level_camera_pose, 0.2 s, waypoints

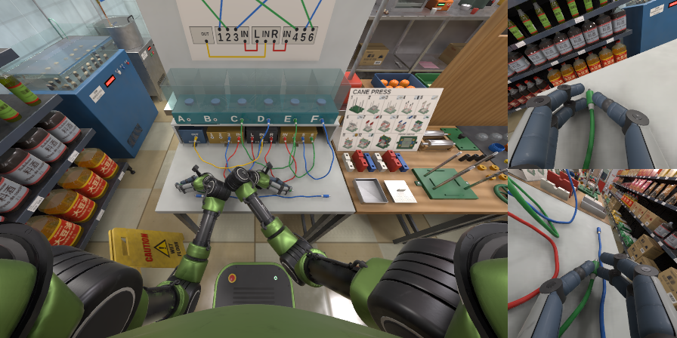R 143 653 360, 93 33 -15, 5 -51 -86, 4, tips 0 -5 146, 12 19 147, -12 12 146. L -325 668 387, -94 33 11, 24 38 89, 7, tips 0 8 145, 12 -20 147, -12 -13 146. Base. Head 0 55. Camera 1503, 0 82 57, 100 0 0
R536663340593533485505449414004t500500500i500500500m500500500 L419667347406533511524538589007t500500500i500500500m500500500 B500500500 E500500

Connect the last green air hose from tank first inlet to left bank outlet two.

R535664340593534485505449414000t500514493m500479490 L418668347407534511524538589000t500488495m500520491
